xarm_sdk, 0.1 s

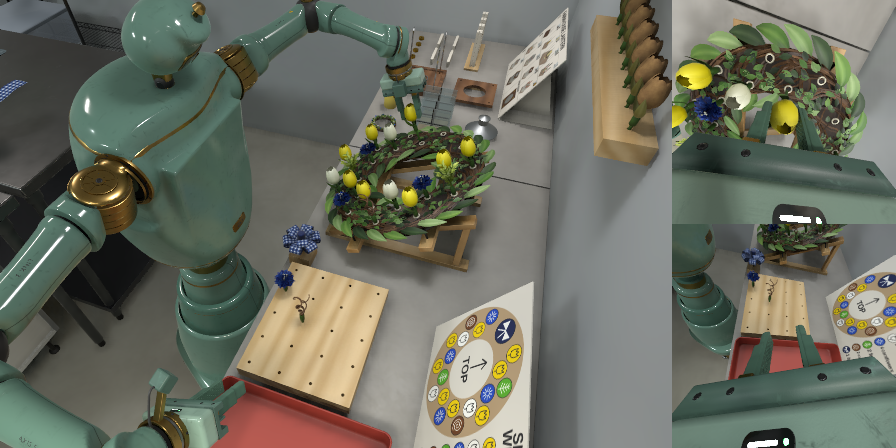R 391 -436 254, 13 81 -57, 91 13 39, 34. L 481 435 232, 34 -1 -94, 94 1 34, 33. Base. Camera 661 -641 971, -24 62 -75, 94 34 -1
right.set_servo_cartesian([390.7, -436.1, 253.6, 145.5, -46.3, 124.3])
right.set_gripper_position(259)
left.set_servo_cartesian([481.2, 434.6, 231.8, 160.2, 0.8, 90.3])
left.set_gripper_position(257)
base.move(0.0, 0.0, 0.0)

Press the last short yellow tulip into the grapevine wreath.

right.set_servo_cartesian([390.6, -436.1, 253.7, 145.5, -46.3, 124.3])
left.set_servo_cartesian([482.1, 434.1, 231.9, 160.2, 0.5, 90.3])
left.set_gripper_position(215)
